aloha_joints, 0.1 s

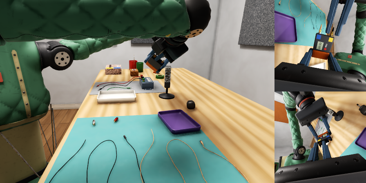R joints 103 -2 -93 68 165 -82 155, 648 367 230, -77 43 -47, 60 25 -76, 14. L joints -11 106 14 113 156 -69 154, 600 411 185, -4 -79 -61, -63 -45 63, 49. Torso joints 449. Camera 1012 -82 285, -68 67 -31, 70 71 0
[-0.196, 1.850, 0.249, 1.980, 2.726, -1.203, 2.685, 0.45, 1.800, -0.038, -1.629, 1.192, 2.872, -1.437, 2.701, 0.13, 0.449]

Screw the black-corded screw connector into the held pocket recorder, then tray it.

[-0.196, 1.849, 0.249, 1.980, 2.726, -1.203, 2.685, 0.36, 1.792, -0.038, -1.621, 1.190, 2.865, -1.443, 2.674, 0.18, 0.449]
